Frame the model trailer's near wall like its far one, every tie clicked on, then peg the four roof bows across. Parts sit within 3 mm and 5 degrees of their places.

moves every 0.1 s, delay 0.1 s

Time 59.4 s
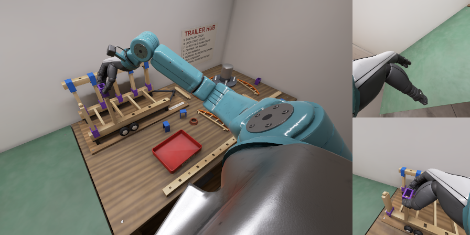C544 R431580370450579466440496580026t516524624i522565626m504565626e531579347 L357584214500600500582500443096t515512623i521394624m504394625e404556135 E446544

R500506500
R500505500
R500505499
R500505500
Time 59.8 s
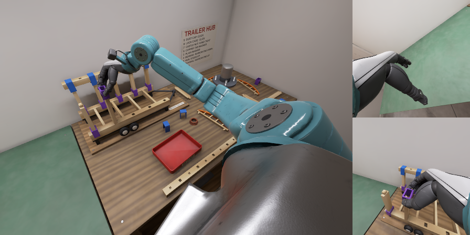C544 R431583370450579466440496580026t516524624i522565626m504565626e532580347 L357584214500600500582500443096t515512623i521394624m504394625e404556135 E446544

R500506500
R500505500
hold
hold
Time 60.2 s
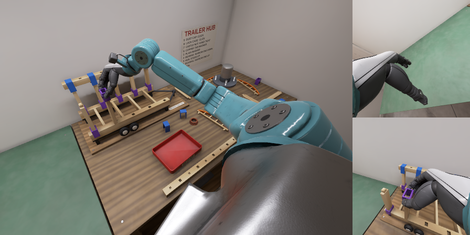C544 R431585370450579466440496580026t516524624i522565626m504565626e532581346 L357584214500600500582500443096t515512623i521394624m504394625e404556135 E446544

hold
R500503500
R500508500
R500515500500501500500
R500522500
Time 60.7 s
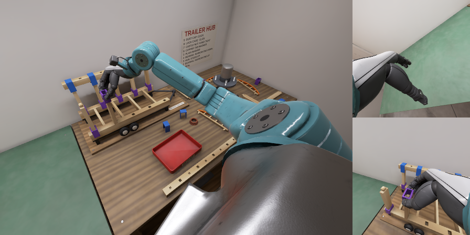C544 R431587370450579466440496580026t516524624i522565626m504565626e533581346 L357584214500600500582500443096t515512623i521394624m504394625e404556135 E446544

R500533500
R500541500
R500545500
R500544500
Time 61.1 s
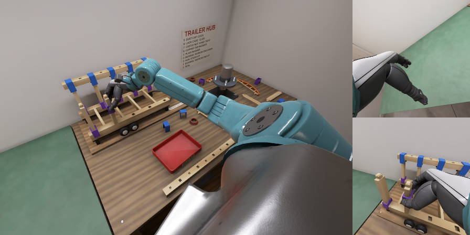C544 R431602370450579466440496580026t516524624i522565626m504565626e535586343 L357584214500600500582500443096t515512623i521394624m504394625e404556135 E446544

R500538500
R501530500
R500521500
R500513500
